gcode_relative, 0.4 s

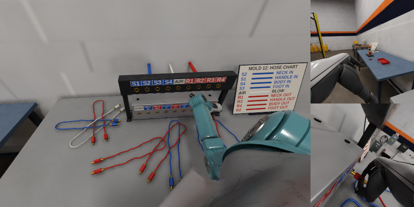R 276 -668 873, 3 -28 -96, -56 -80 21, 5, tips 18 33 106, 18 60 109, 7 46 62. L 394 476 1064, 68 -21 -70, -52 -82 -25, 72, tips 15 12 123, 16 -106 124, 6 -44 74. Base. Head -42 42. Camera 105 -56 1450, 55 -50 -67, -67 -74 0

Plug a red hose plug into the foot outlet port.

T1 G91 G1 X4.3 Y-2.5 Z0.8 A0.3 B0.3 C0.0 S0.0
